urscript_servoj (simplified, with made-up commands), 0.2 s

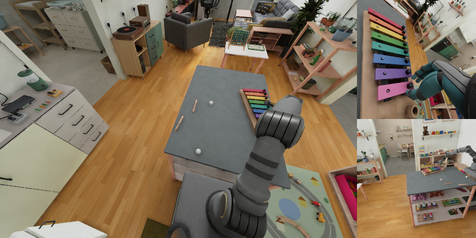R joints 4 40 -29 80 15 28 9, 602 -253 101, -1 0 -100, 76 -65 -1, 28, tips 12 17 105, 18 58 106, 3 59 106. Torso joints 515. Base. Head 15 52. Camera 39 178 663, 58 16 -80, 26 -97 0
servoj([0.0696, 0.7024, -0.5115, 1.3929, 0.2614, 0.4872, 0.1564])
rq_move(165)
set_thumb([0.012, 0.017, 0.105])
set_index([0.018, 0.058, 0.106])
set_middle([0.003, 0.059, 0.106])
set_torso([0.515])
set_base([0.000, 0.000, 0.0000])
set_head([0.2633, 0.9084])

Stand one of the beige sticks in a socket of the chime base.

servoj([0.0696, 0.6716, -0.4974, 1.4196, 0.2617, 0.4792, 0.1319])
rq_move(177)
set_thumb([0.012, 0.021, 0.104])
set_middle([0.003, 0.058, 0.105])
set_head([0.2610, 0.9077])
